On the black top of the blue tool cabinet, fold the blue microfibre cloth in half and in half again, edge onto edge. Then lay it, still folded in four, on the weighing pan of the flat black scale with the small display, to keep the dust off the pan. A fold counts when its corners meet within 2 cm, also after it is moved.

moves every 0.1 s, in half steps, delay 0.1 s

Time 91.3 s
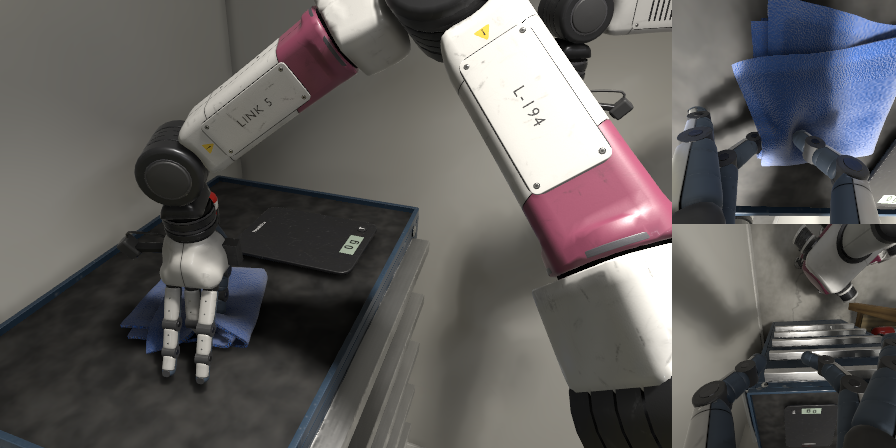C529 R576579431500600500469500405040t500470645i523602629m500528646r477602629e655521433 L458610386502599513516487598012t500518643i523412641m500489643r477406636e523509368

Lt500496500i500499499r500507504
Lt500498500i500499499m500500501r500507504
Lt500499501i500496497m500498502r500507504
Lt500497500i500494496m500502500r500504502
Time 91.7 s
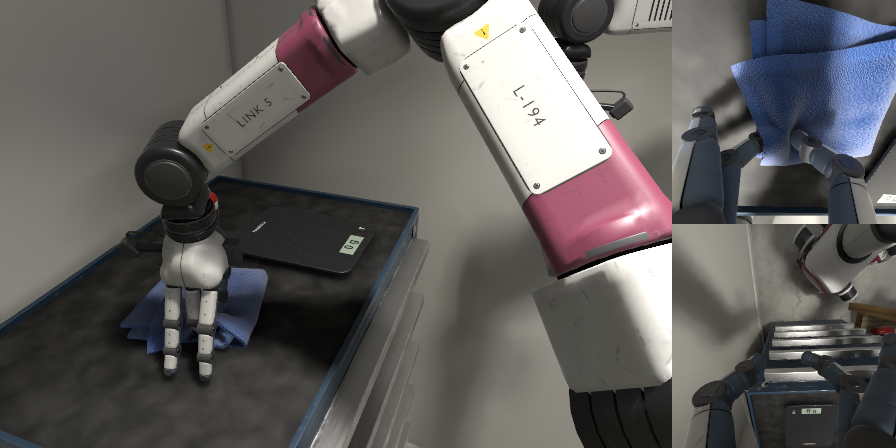C529 R576579431500600500469500405040t500470645i523602629m500528646r477602629e655521433 L458610386502599513516487598008t500516643i523415643m500490643r477414641e523509368

Lt500495499i500495496m500506498r500504502
Lt500494498i500496497m500507497r500503501
Li500497498m500507498r500503502
Lt500495498i500497498r500503501
Lr500502501
Lt500494499
hold
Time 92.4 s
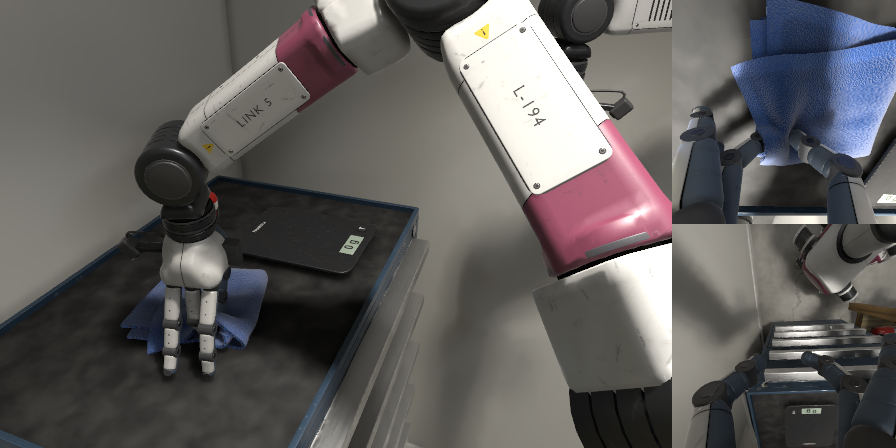C529 R576579431500600500469500405040t500470645i523602629m500528646r477602629e655521433 L458610386502599513516487598004t500514644i523414642m500491644r477422645e523509368

L501494497m500507498r500501500
L503490497t500494498
L507490495t500493498m500508497
L510494494m500509497
L512498493
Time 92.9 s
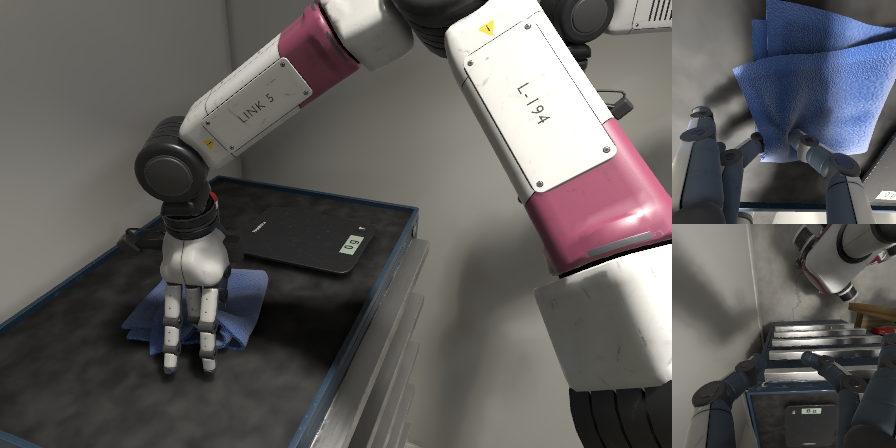C529 R576579431500600500469500405040t500470645i523602629m500528646r477602629e655521433 L459608386502599513516487598004t500513644i523414642m500491645r477423645e524508368

L512502493t500493497
L507502497t500492497
hold
Lm500510496
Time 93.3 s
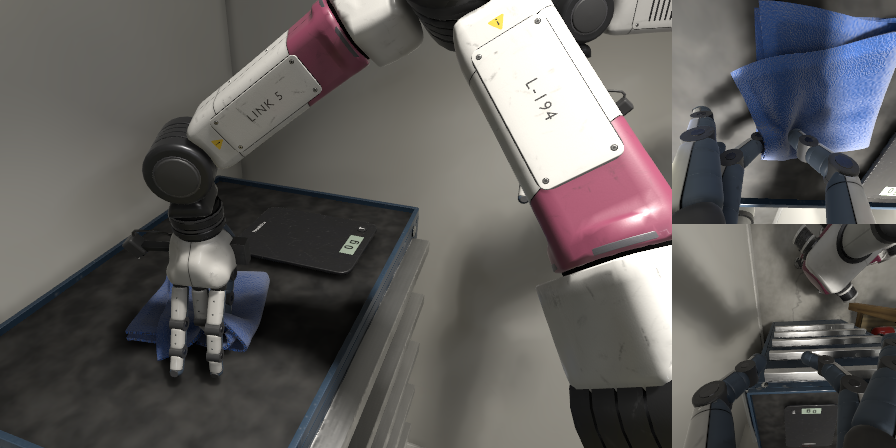C529 R576579431500600500469500405040t500470645i523602629m500528646r477602629e655521433 L461608384502599513516487598004t500513644i523414642m500491645r477423645e525507367

hold
hold
L500504500
L500508500i500496497r500499500
L500506496t500495498i500493495m500506498r500493497
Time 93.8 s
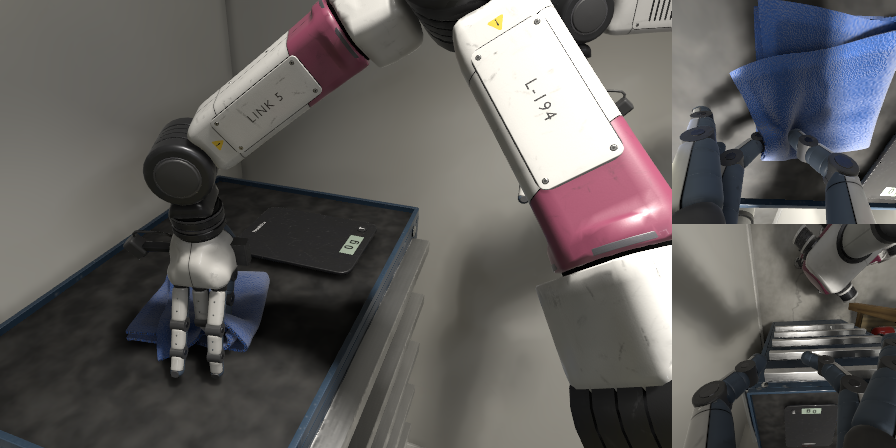C529 R576579431500600500469500405040t500470645i523602629m500528646r477602629e655521433 L461609384502599513516487598004t500513644i523414642m500491645r477423645e525507367

L500502494t500501499i500492494m500498500r500484491
L500500494t500505500i500487490m500492501r500481489
L500500494i500488491m500492501r500484490e501502502
L500500494t500508501m500489502r500488491e504504505
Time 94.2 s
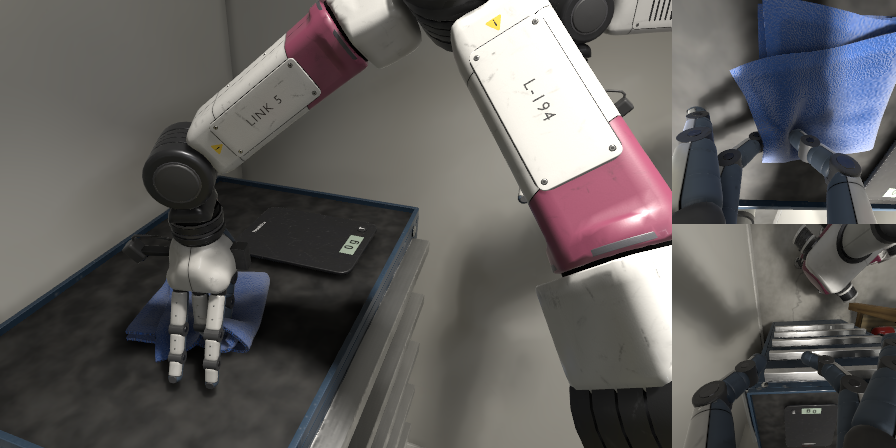C529 R576579431500600500469500405040t500470645i523602629m500528646r477602629e655521433 L461609383502599513516487598013t500516644i523407637m500486646r477403634e525507367

L500500494498500501500t500507501m500494501e501502502
L500500494t500510500m500494500e501502502
L498500494498500501500i500496497e502502504
L498502494t500510500i500496496m500496500e502502504
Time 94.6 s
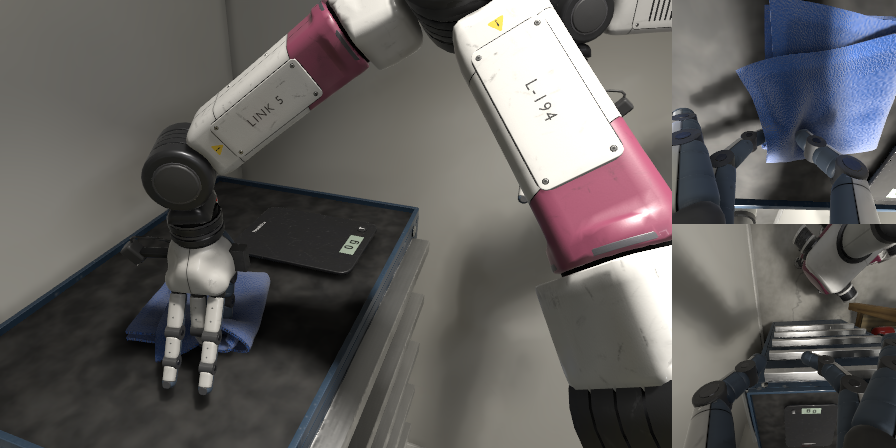C529 R576579431500600500469500405040t500470645i523602629m500528646r477602629e655521433 L461609382502599512516488598026t500524645i523402634m500479647r477398630e525507367

L498500496496500500500t500506500m500497500e501502502
L500500496t500501500i500497497e501502502
Lt500497500
Lt500497499m500504499
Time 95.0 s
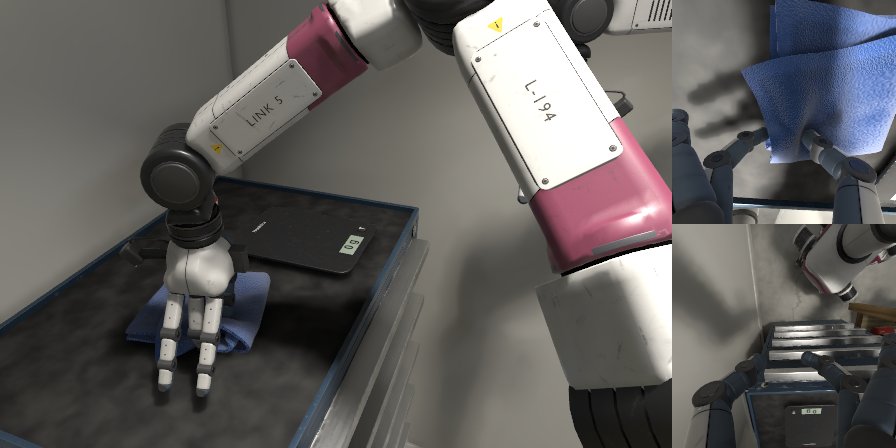C529 R576579431500600500469500405040t500470645i523602629m500528646r477602629e655522433 L461609381502599510516490598035t500529645i523399630m500476647r477398629e526508368

Lt500495499i500503503m500510498r500502502
Lt500498500i500499500m500499500r500500499
hold
Lt500501501m500493501
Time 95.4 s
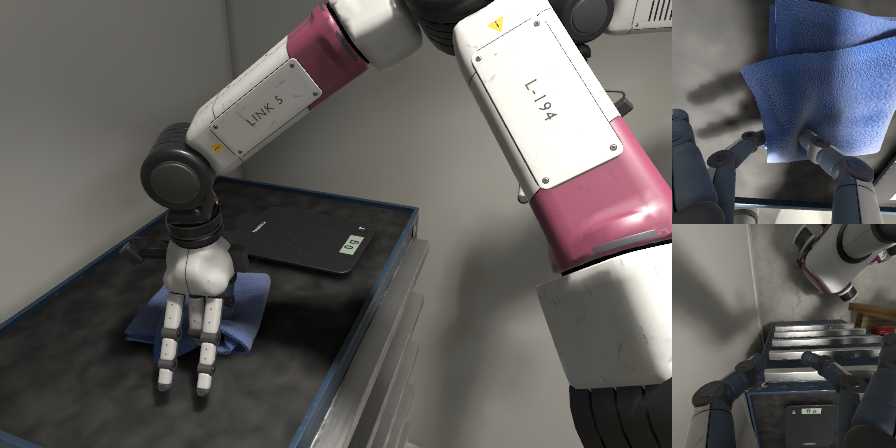C529 R576579431500600500469500405040t500470645i523602629m500528646r477602629e655521433 L461610381502599510516490598030t500526645i523398630m500479646r477400632e526508368

L499496503504500500500t500503501i500499499m500494501r500496496
L496490506508500499500t500502500m500497500r500496496
L489488505508500499500t500505500m500495500r500496496
L479492502506500500500
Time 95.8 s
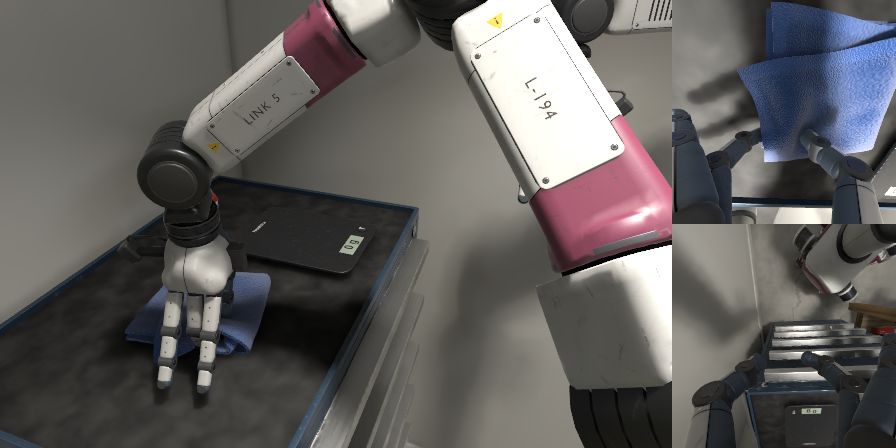C529 R576579431500600500469500405040t500470645i523602629m500528646r477602629e655521433 L460608382502599514516486598036t500528645i523399631m500474647r477401632e525507367

L470496501
L466500501
L465502504r500496496
L465502505
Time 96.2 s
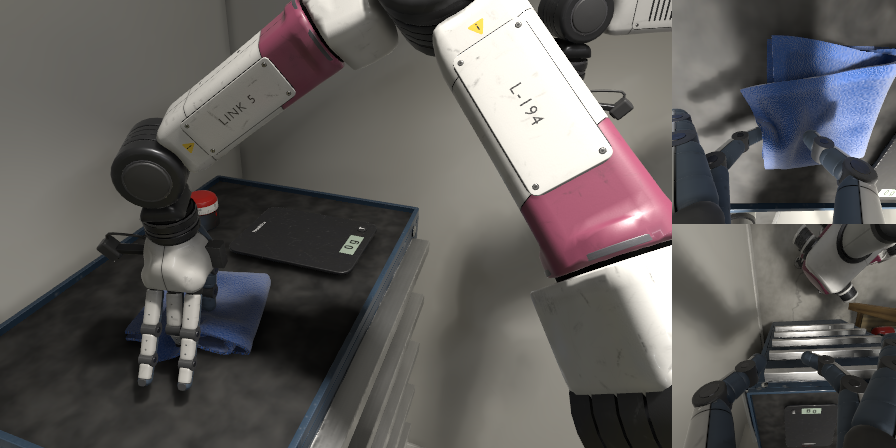C529 R576579431500600500469500405040t500470645i523602629m500528646r477602629e655521433 L453608382503599515516484597043t500532645i523399631m500470646r477402633e519508365

L476500503
L489500500r500496496
hold
hold
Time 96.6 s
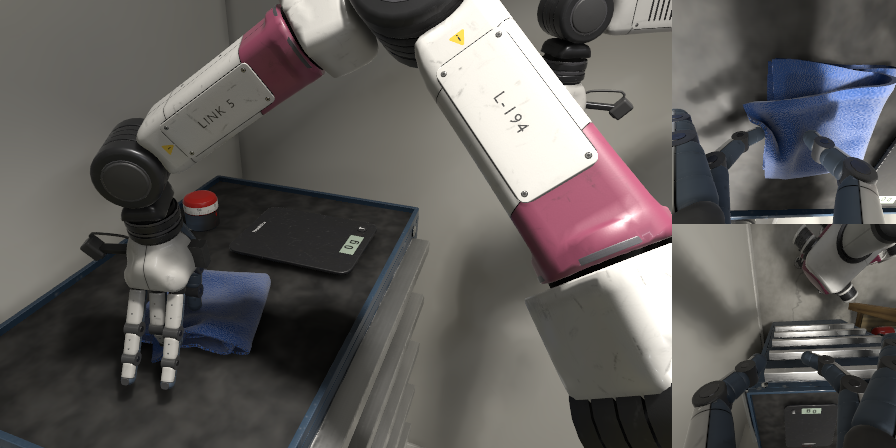C529 R576579431500600500469500405040t500470645i523602629m500528646r477602629e655521433 L450608383502599515516484597044t500532645i523399631m500470646r477402633e516510365

hold
L500502500496500500500t500499500m500501500
L500502500492500501500t500495499i500500499m500507499r500497497
L501502502492500501500t500496500i500498498m500503500r500495496
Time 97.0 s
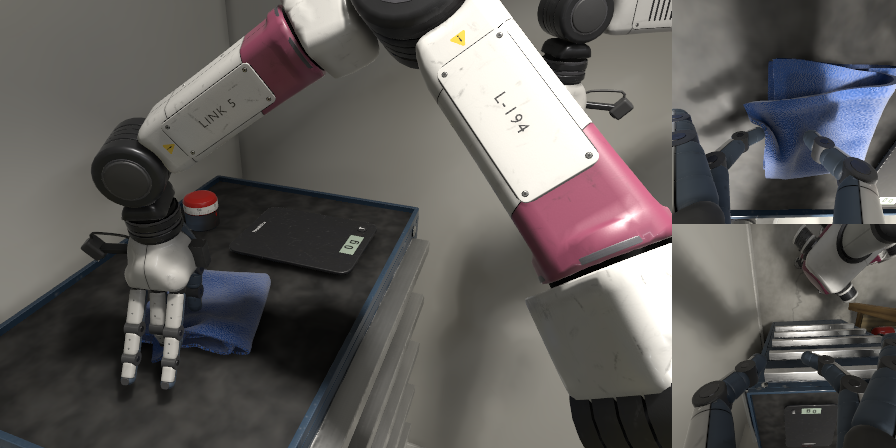C529 R576579431500600500469500405040t500470645i523602629m500528646r477602629e655521433 L450608383502599513516486598043t500532645i523399631m500471646r477402633e516510365

L500502500494500500500t500495500i500498498m500505500
L497502499494500500500t500496500m500504500
L498502501494500502500t500495500
Lt500497499i500498498m500504499r500499499
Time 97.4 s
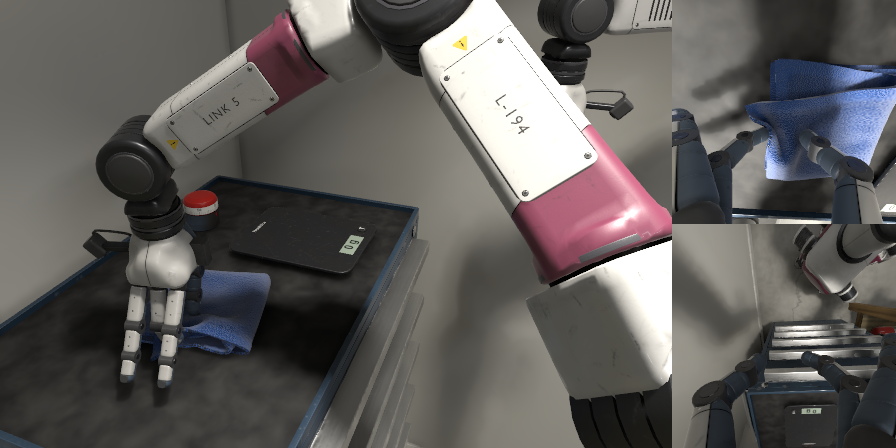C529 R576579431500600500469500405040t500470645i523602629m500528646r477602629e655521433 L449608382502600509516491598032t500526645i523400632m500476646r477399631e518512368

Lt500494499i500501500m500509498r500502501
Lt500491497i500504503m500513496r500506505
L499500498t500492498i500506504r500507506
Lt500493499i500505504m500508498r500506504
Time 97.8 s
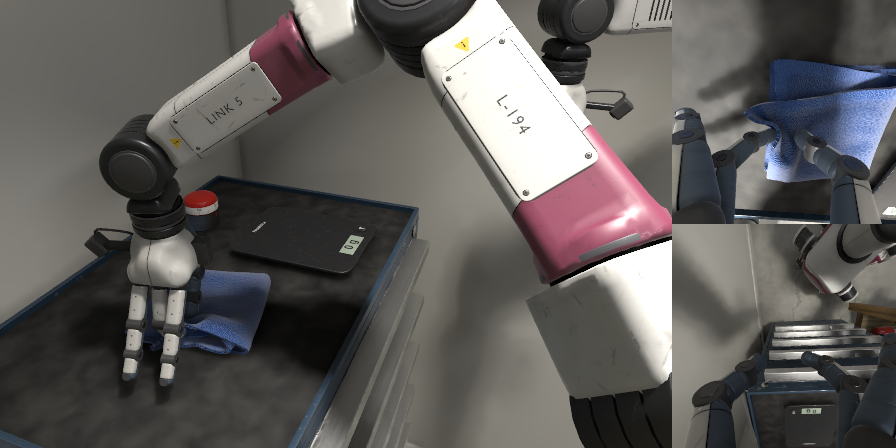C529 R576579431500600500469500405040t500470645i523602629m500528646r477602629e655521433 L450608383501600508516492598016t500520643i523406636m500486644r477404635e518512368

L499500498t500495499i500503502m500505499r500504503
L499502498t500495500m500504500r500503502
L499502498t500495499i500501500m500504499r500505503
Li500502501m500504499r500503502
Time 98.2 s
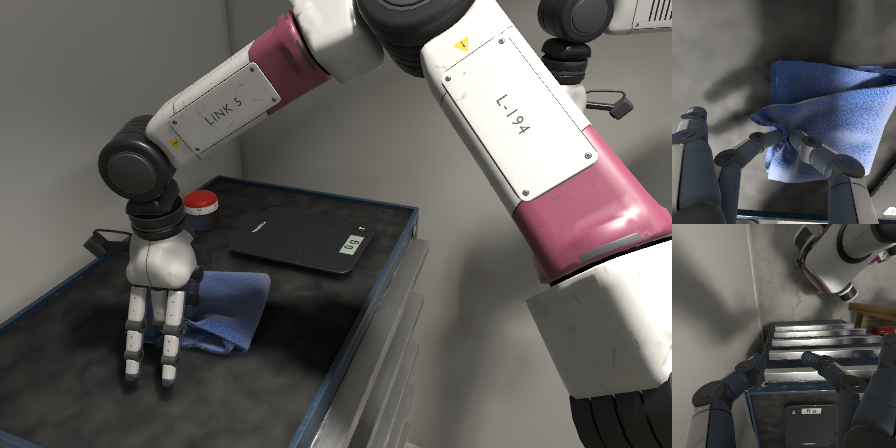C529 R576579431500600500469500405040t500470645i523602629m500528646r477602629e655521433 L449608382501600508516492598006t500515643i523411640m500491643r477409639e518512368

Lt500495499i500504502m500505499r500503502
Li500506503r500504502
Lm500505499r500502501
Lt500495498i500505503m500506498r500502501
Lt500494498i500505502r500503501
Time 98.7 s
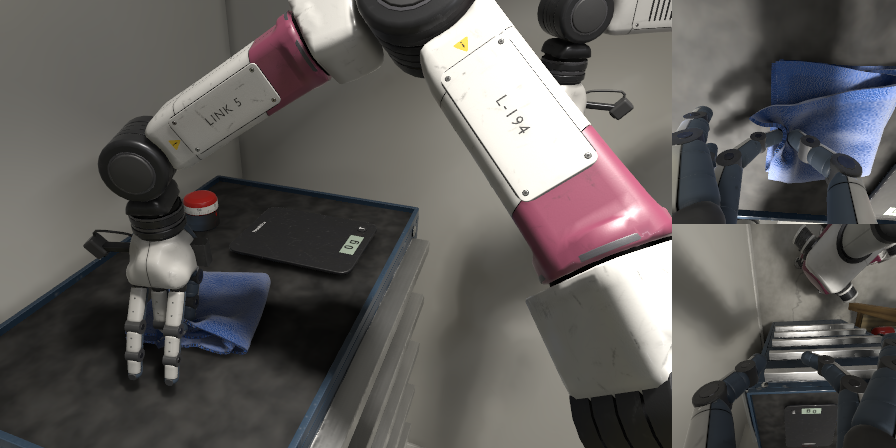C529 R576579431500600500469500405040t500470645i523602629m500528646r477602629e655521433 L449608382501600508516492598004t500514643i523416642m500492644r477415642e518512368

L500498500
L498492501m500506498r500503501
L496488502i500502501r500504502
L490490506r500504502
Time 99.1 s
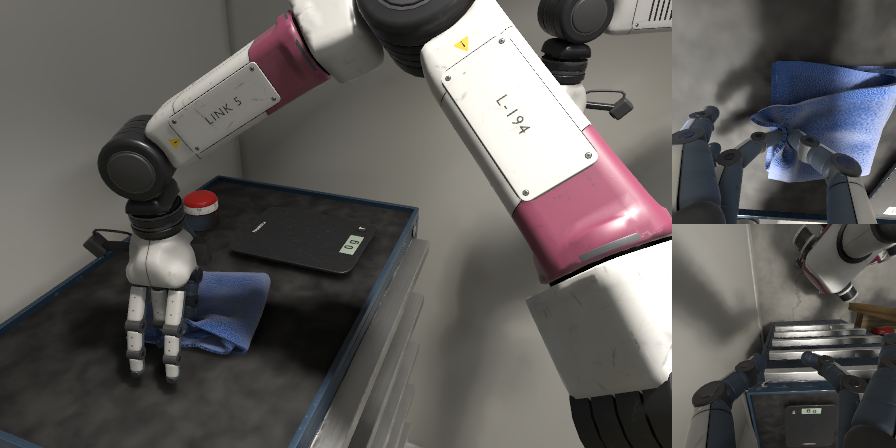C529 R576579431500600500469500405040t500470645i523602629m500528646r477602629e655521433 L449608382501600508516492598004t500514643i523421645m500492644r477418643e518512368

L483492511m500507498
L480498515
L480502519t500494498
L480504521
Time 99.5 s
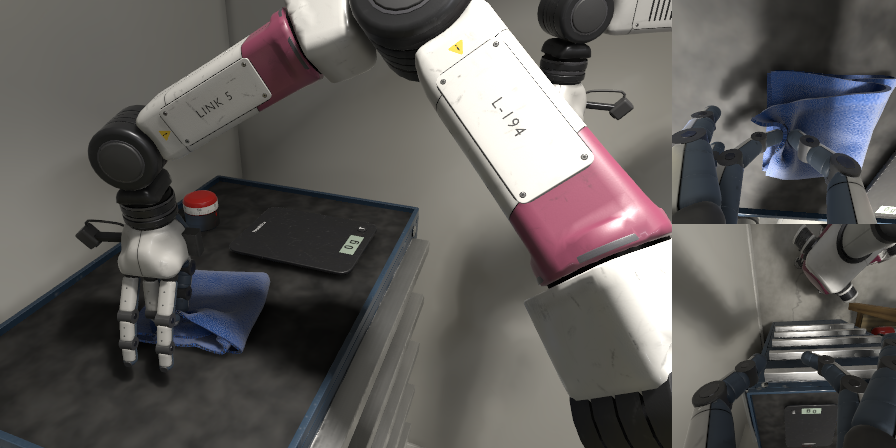C529 R576579431500600500469500405040t500470645i523602629m500528646r477602629e655521433 L446606385501600508516492598004t500514644i523423645m500492644r477422645e516514368

L482504520t500493498
L490504513m500507497
hold
Lm500508497
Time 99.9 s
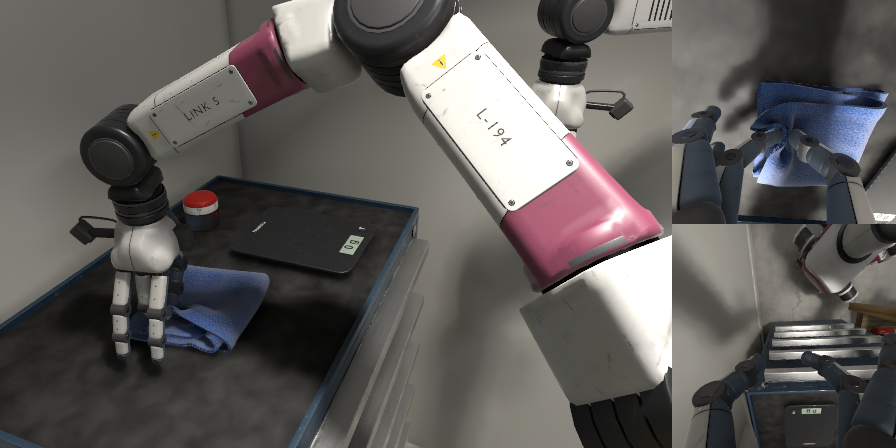C529 R576579431500600500469500405040t500470645i523602629m500528646r477602629e655521433 L443607388501600508516492598003t500513644i523423645m500492644r477422645e514517369

hold
hold
hold
L495498504500510500500
L491498510500520500500
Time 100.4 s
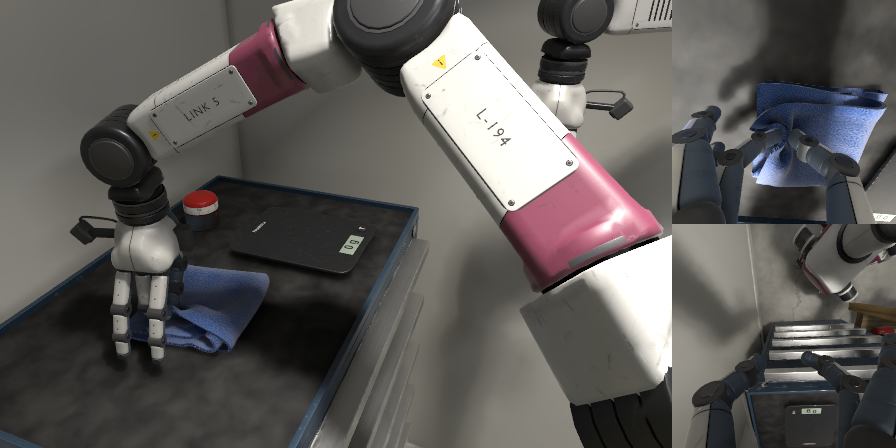C529 R576579431500600500469500405040t500470645i523602629m500528646r477602629e655521433 L443607388501600508517492598003t500513644i523423645m500492645r477422645e513517369

L489502511500524500500
L491504510500524500500
L494504511500524500500t500493498
L493502509500522500500
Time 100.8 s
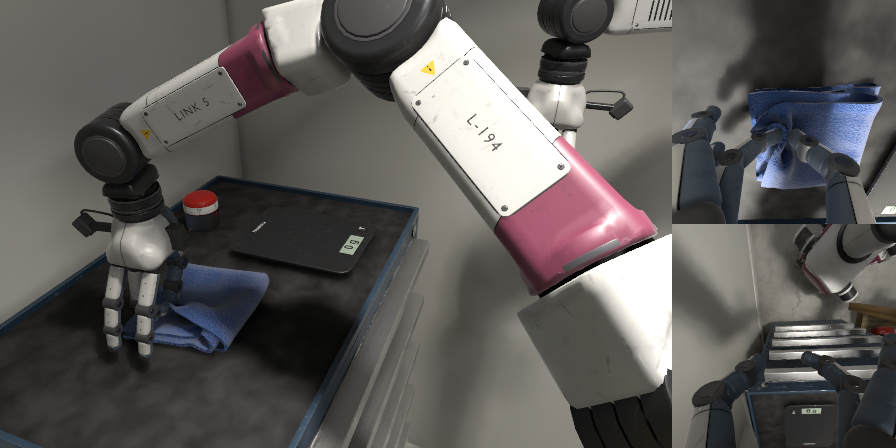C529 R576579431500600500469500405040t500470645i523602629m500528646r477602629e655521433 L441607390502600507531492595003t500513644i523423645m500492645r477422645e511518368

L496502506500514500500
L499500503t500493497m500509496
hold
Lt500493497
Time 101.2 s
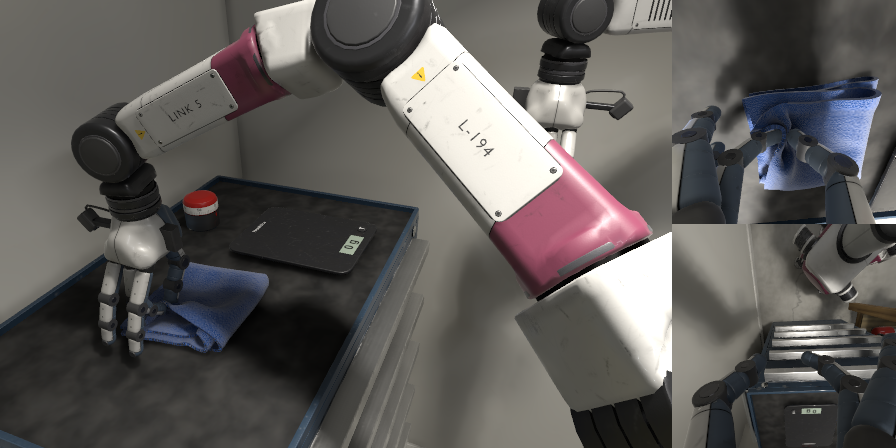C529 R576579431500600500469500405040t500470645i523602629m500528646r477602629e655521433 L440607391503600507541492591003t500513644i523423645m500492645r477422645e509519367

hold
L498504501498500501500
L499508503491500504500
L499508503487500505500i500497499m500508497r500498499
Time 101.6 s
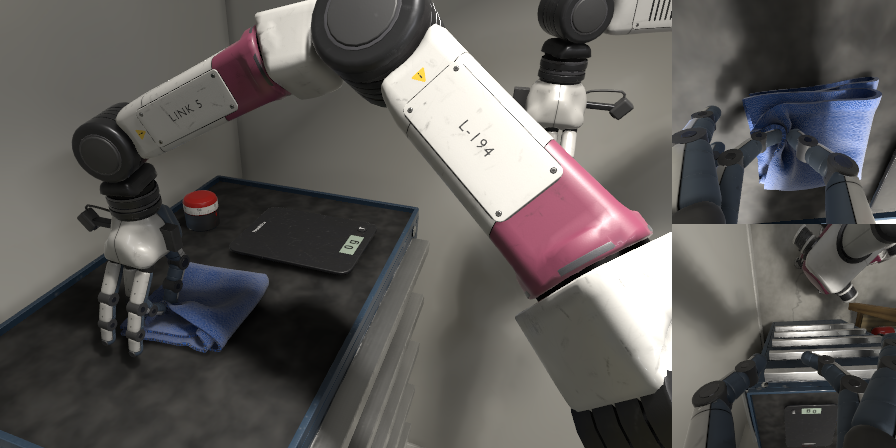C529 R576579431500600500469500405040t500470645i523602629m500528646r477602629e655521433 L440608391502600504541495591003t500512644i523423645m500492645r477422645e510520369

L498502501487500505500t500497499i500488494m500503499r500489494
L498498494491500504500t500504500i500483490m500494501r500482489
L497498493t500506501i500479485m500492502r500482488
L497500493t500509501m500489502r500487491
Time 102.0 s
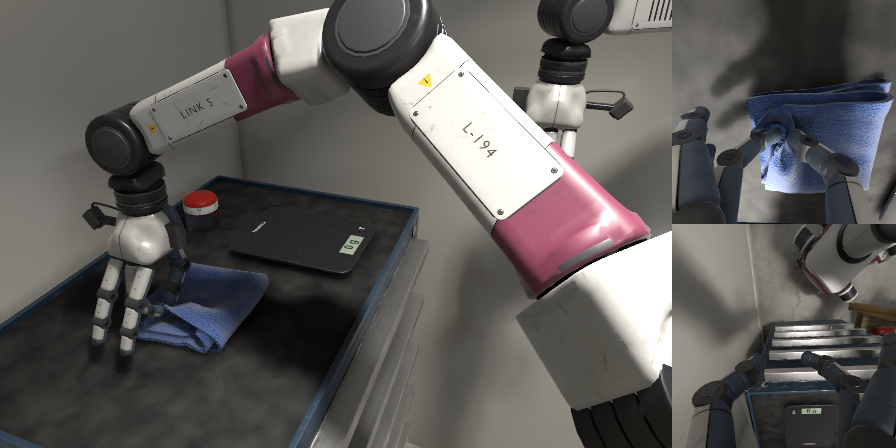C529 R576579431500600500469500405040t500470645i523602629m500528646r477602629e655521433 L440608391499600498541502591007t500514644i523410639m500489645r477410638e511522371

L496502495i500490492m500492501r500491493
L496500495t500507500i500496497m500493500r500494495e506504504
L498500494i500498499e502504504
L498500494t500506500m500495500
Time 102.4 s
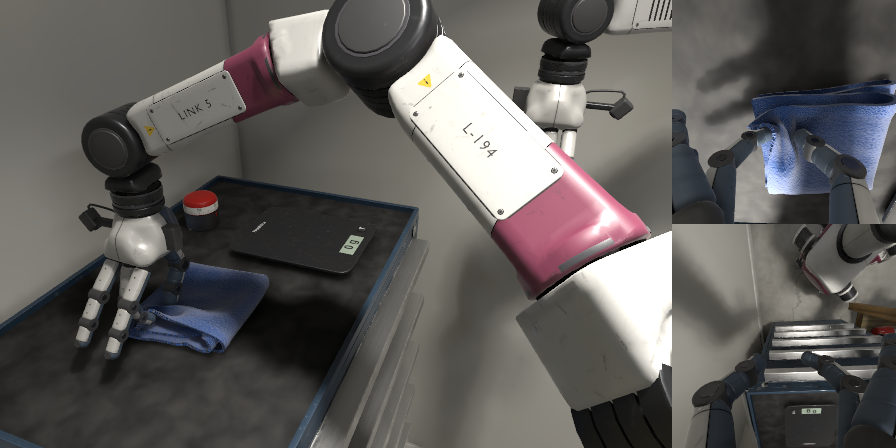C529 R576579431500600500469500405040t500470645i523602629m500528646r477602629e655521433 L439608390499600498541502591024t500522645i523397629m500480647r477398630e511522371

L497500493m500496500
L497500493t500506500m500494500
L498500494
L498500494t500506500m500494500
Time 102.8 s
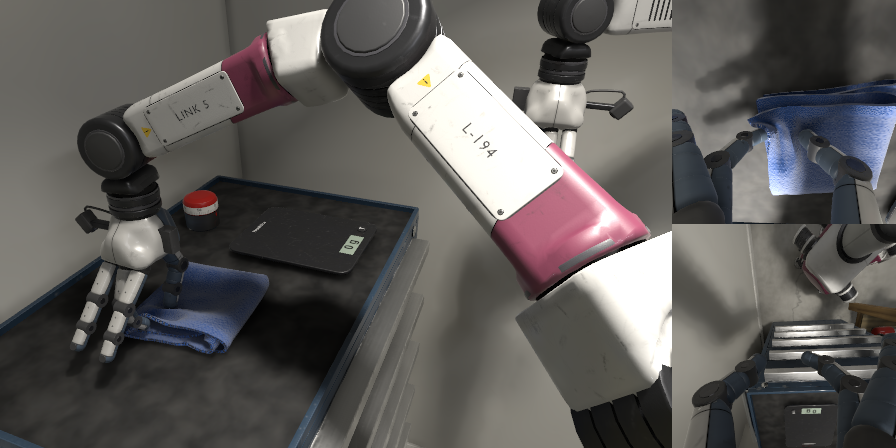C529 R576579431500600500469500405040t500470645i523602629m500528646r477602629e655521433 L439608388499600498541502591036t500528645i523397629m500473647r477397629e511522371

L498500494
L498500494t500506500m500495500
L498500494m500496500
L498500494t500506500m500495500
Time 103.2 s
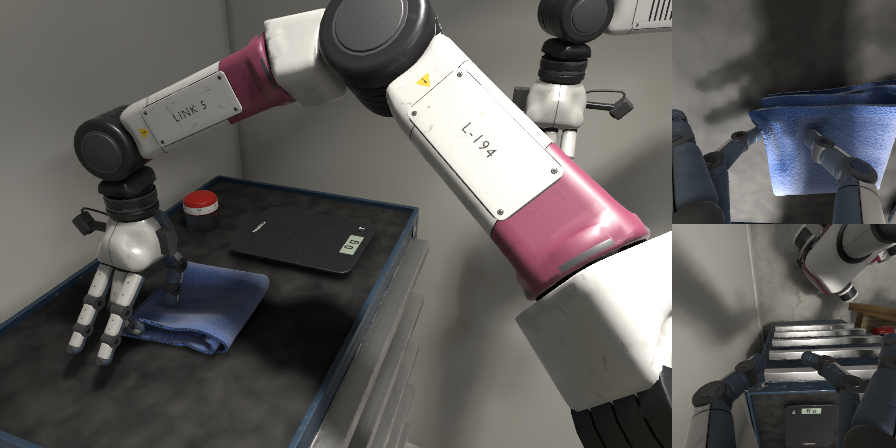C529 R576579431500600500469500405040t500470645i523602629m500528646r477602629e655521433 L438608387499600498541502591047t500533645i523397629m500468647r477397629e510522370

L495500493m500496500
L495500493t500506500m500494500
L498500494t500505500
L498500496
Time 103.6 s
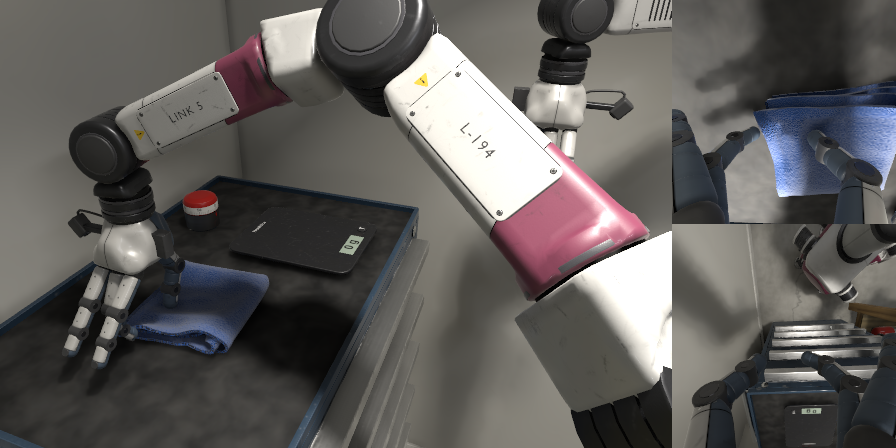C529 R576579431500600500469500405040t500470645i523602629m500528646r477602629e655521433 L437608386499600498541502591056t500538645i523397629m500464647r477397629e510521370

hold
hold
hold
L500500504
L499500509
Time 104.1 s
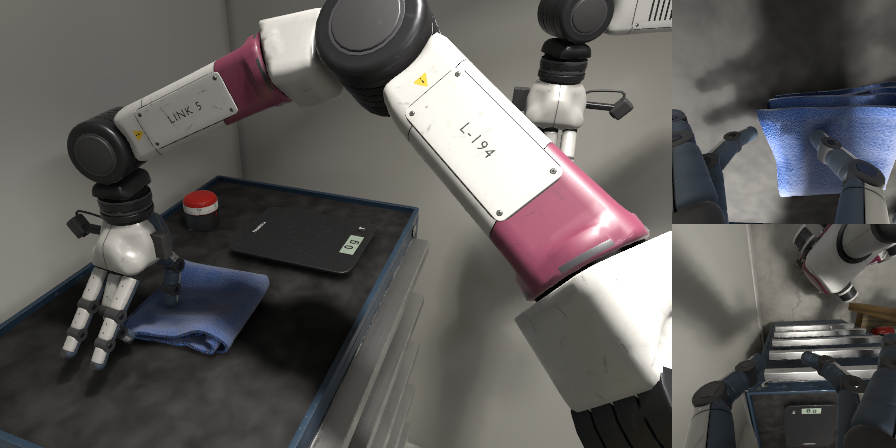C529 R576579431500600500469500405040t500470645i523602629m500528646r477602629e655521433 L437608386499600498541502591061t500540645i523397629m500461647r477397629e510521370

L498500512
L497500510
L496500510
L497500510
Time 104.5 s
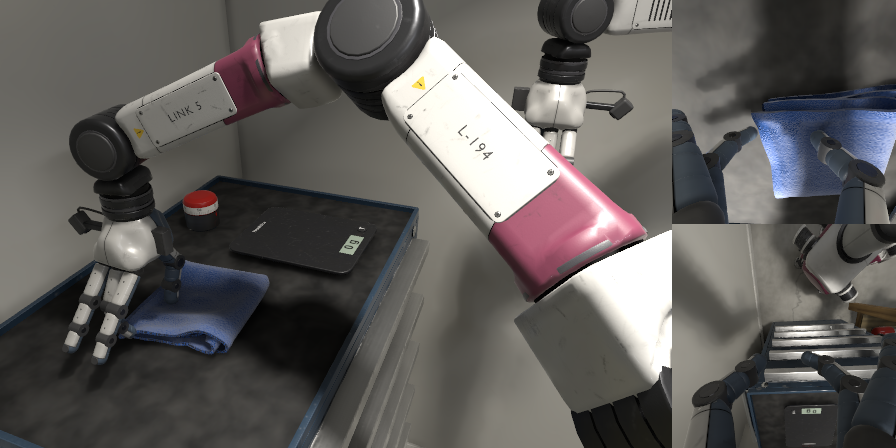C529 R576579431500600500469500405040t500470645i523602629m500528646r477602629e655521433 L437608388499600498541502591061t500540645i523397629m500461647r477397629e509522370

L499500507
hold
L500500500
hold
hold
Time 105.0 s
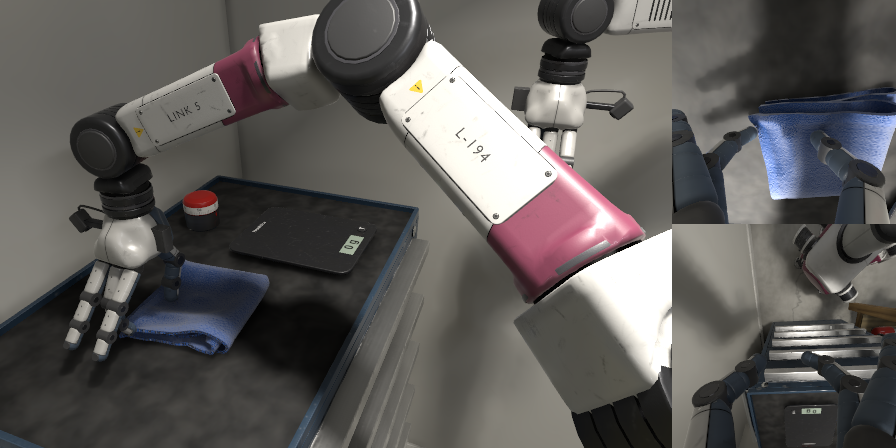C529 R576579431500600500469500405040t500470645i523602629m500528646r477602629e655521433 L436608389499600498541502591061t500540645i523397629m500461647r477397629e509523370

L500500500499500503500
L501502502495500504500
L500502504
L497500508
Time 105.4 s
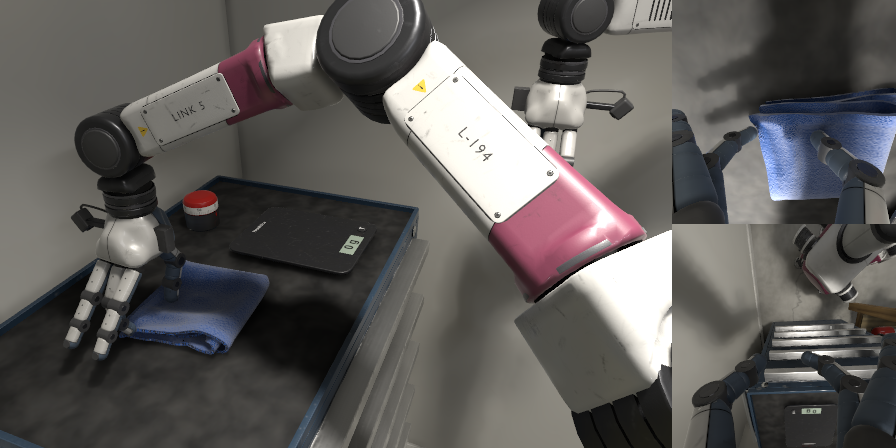C529 R576579431500600500469500405040t500470645i523602629m500528646r477602629e655521433 L436608389498600496541505591061t500540645i523397629m500461647r477397629e510524371

L497500508
L497502508
L497502508
L497500508
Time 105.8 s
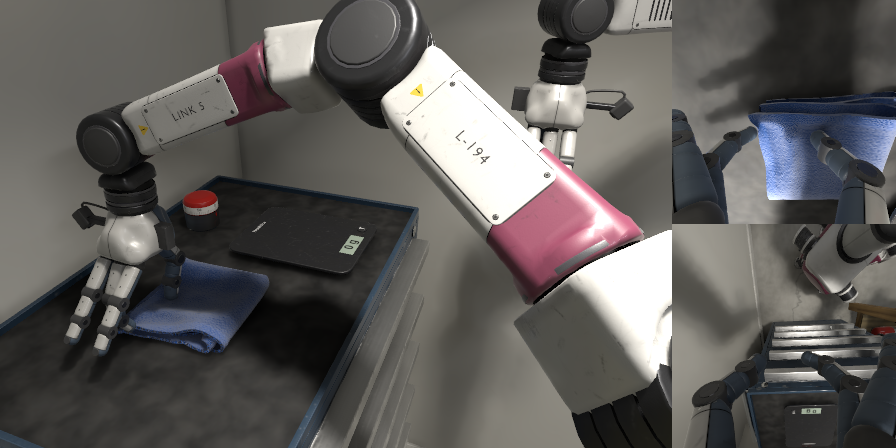C529 R576579431500600500469500405040t500470645i523602629m500528646r477602629e655521433 L436608391498600496541505591061t500540645i523397629m500461647r477397629e509525372

hold
hold
hold
L501492502494500502500
L501484508489500505500
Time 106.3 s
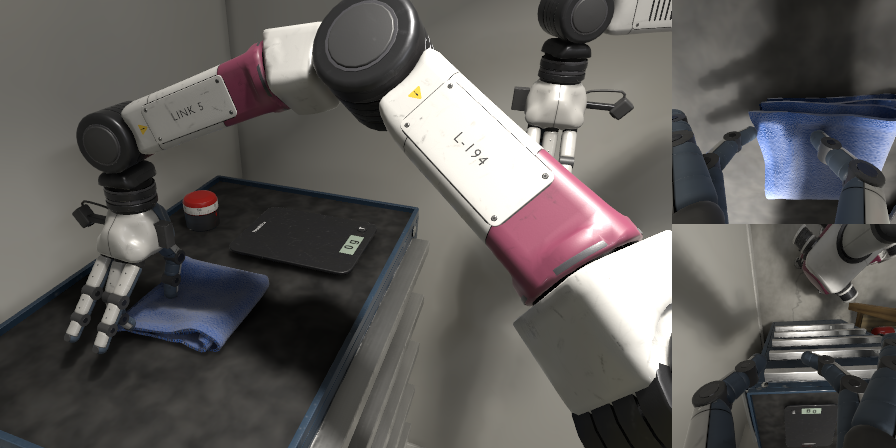C529 R576579431500600500469500405040t500470645i523602629m500528646r477602629e655521433 L435608391498600495541505591061t500540645i523397629m500461647r477397629e509526372

L504488520491500504500
L505496528494500502500
L504500531496500502500
L503500533
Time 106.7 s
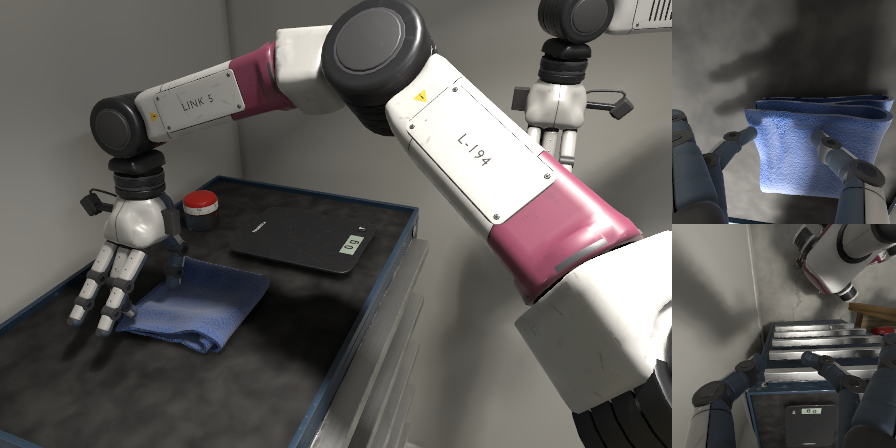C529 R576579431500600500469500405040t500470645i523602629m500528646r477602629e655521433 L436606395495599490541511590061t500540645i523397629m500461647r477397629e511528374

L501498534
L499498535
L498498533
L499498529
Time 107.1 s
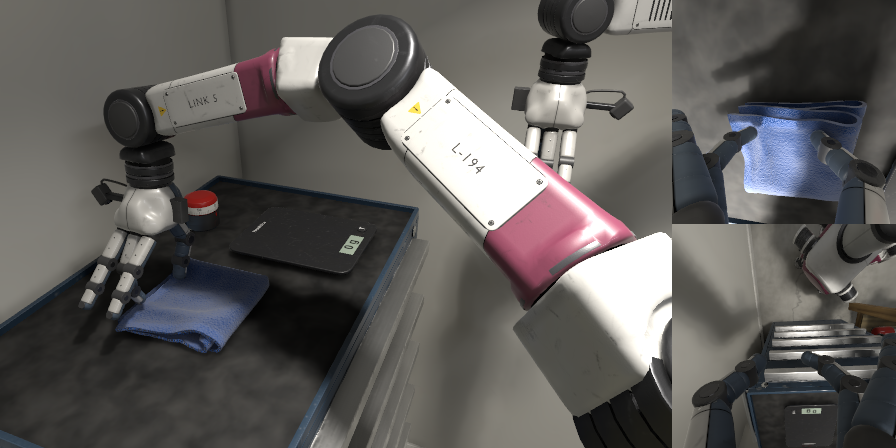C529 R576579431500600500469500405040t500470645i523602629m500528646r477602629e655521433 L436606402495599489541513590061t500540645i523397629m500461647r477397629e510532375

L500498517
hold
hold
hold
L500486504t500498500m500503500r500501501
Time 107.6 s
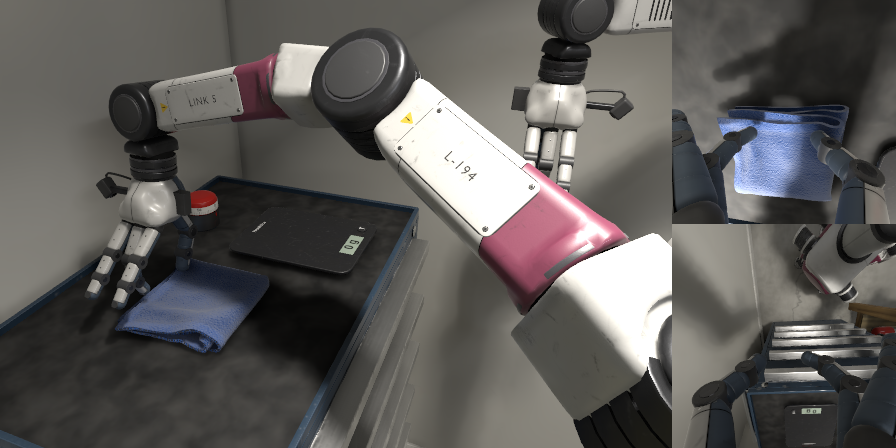C529 R576579431500600500469500405040t500470645i523602629m500528646r477602629e655521433 L436606406495599489541512590061t500540645i523397629m500461647r477397629e508534376

L502474510t500494499i500502502m500509499r500504503
L508478519502500499500t500495500i500501500m500505500r500500501
L512492525504498498500t500495500m500505500
L514500529506498498500t500495500i500499499m500504500
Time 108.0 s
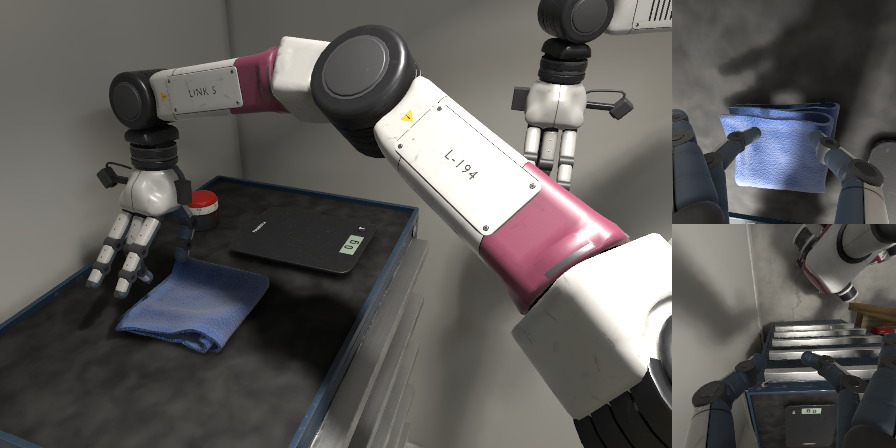C529 R576579431500600500469500405040t500470645i523602629m500528646r477602629e655521433 L437602408495599489541512590052t500537645i523398630m500467646r477400631e508533375

L515502531506498498500t500495500m500505500
L515502531504498498500t500495500m500505500
L515502531504496498500t500495500m500505500
L515502531506498498500t500495500m500505500
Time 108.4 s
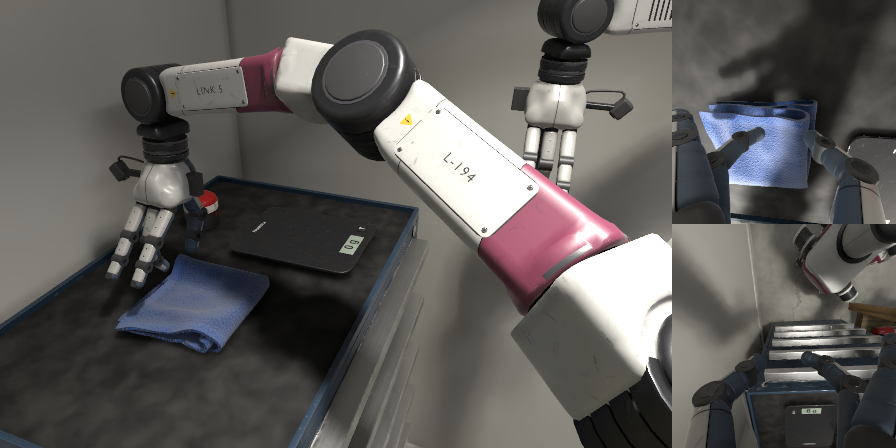C529 R576579431500600500469500405040t500470645i523602629m500528646r477602629e655521433 L440602414496600492540508591043t500532645i523400631m500471646r477398629e509535376

L513504527505498496500t500495500m500504500
L509512518t500495500m500504500
L503522507t500499500m500501500
L499524503t500496499i500499499m500507498r500502502
